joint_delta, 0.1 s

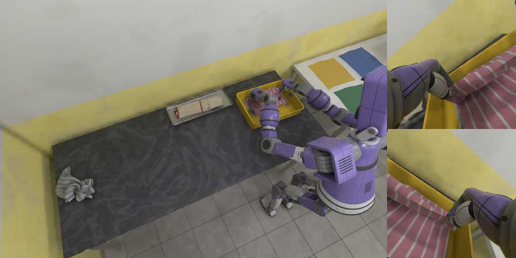R joints 60 16 -34 87 4 -68 38, 650 -117 94, 24 -2 -97, 97 -6 24, 0, tips 15 39 125, 20 51 126, 4 49 125, -12 46 122. L joints 61 15 -32 83 9 -63 29, 663 103 95, 24 -1 -97, -97 6 -24, 0, tips 10 -41 123, 18 -51 125, 3 -52 126, -13 -47 122. Torso joints 463. Base. Camera -24 880 1308, 45 -19 -87, -40 -92 0

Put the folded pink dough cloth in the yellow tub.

R467507498528488498511500t504526489i500483493m501493496r500501500 L466510499532492496509500t508478491i502513494m502509495r500500500 B500500500
